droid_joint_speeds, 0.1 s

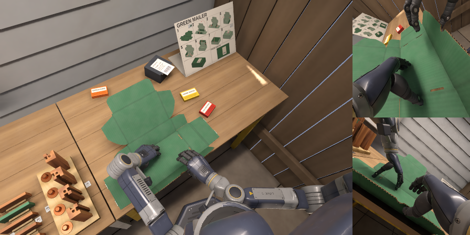R joints -81 -2 9 88 -71 -45 80, 343 158 80, 52 28 -80, 71 38 59, 54, tips 14 9 124, 21 78 125, 4 78 125, -12 78 122, -28 80 109. L joints 75 15 -52 83 49 -86 -80, 409 290 16, 1 -1 -100, -56 83 -2, 96, tips 15 12 123, 21 -105 124, 3 -107 125, -13 -107 122, -27 -103 103. Torso joints 681. Base. Camera 125 315 896, 47 -20 -86, -28 -96 7

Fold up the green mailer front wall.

[0.21, 0.24, 0.16, -0.56, -1.02, 0.53, 0.90, 0.64, 0.000, 0.009, 0.001, 0.000, 0.000, 0.000, 0.000, 0.000, 0.000, 0.000, 0.000, 0.000, 0.000, 0.000, 0.000, 0.00, 0.00, 0.00, 0.00, 0.00, 0.00, 0.00, 0.00, 0.000, 0.000, 0.000, 0.000, 0.000, 0.000, 0.000, 0.000, 0.000, 0.000, 0.000, 0.000, 0.000, 0.000, 0.000, 0.000, 0.000, 0.000, 0.00]
